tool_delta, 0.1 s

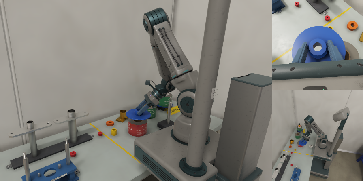R 33 472 1017, -71 70 -11, -14 1 99, 48. Base. Camera 654, 1 33 94, 100 -4 0

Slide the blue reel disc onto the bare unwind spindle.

R507530469486501513483 B500500500
